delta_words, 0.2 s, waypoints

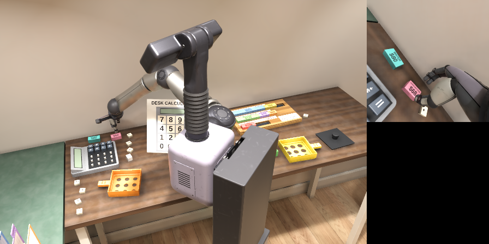R -366 932 1257, 0 100 0, -36 0 93, 37, tips 13 14 104, 20 64 105, 5 64 106, -8 34 55. Base. Camera 995, -3 59 81, 100 5 0

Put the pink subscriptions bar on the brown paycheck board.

R right 1 up 1 open 1t500499500r500500500 B500500500
